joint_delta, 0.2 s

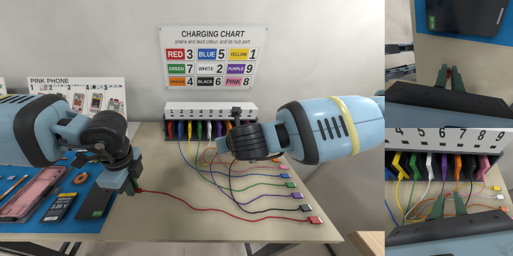R joints 144 31 -118 120 -129 73 -93, 572 -135 91, 73 -7 -68, 12 -96 23, 24. L joints 143 43 -112 123 -77 77 -20, 410 178 53, -5 1 -100, 99 -10 -5, 12. Torso joints 361. Base. Head 0 37. Camera 217 0 426, 80 0 -61, 0 -100 0

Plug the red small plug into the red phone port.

R510409510523495576516500 L478447517370534537378488 B500500500
